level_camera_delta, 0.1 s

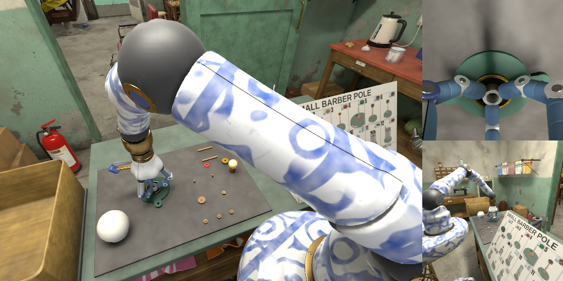R -194 569 413, 0 100 0, 31 0 95, 18, tips 0 -17 131, 14 8 131, -15 8 131. Base. Camera 589, -1 66 75, 100 1 0

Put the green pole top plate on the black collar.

R500499500500500500485t500506497i491495495m509495495 B500500500
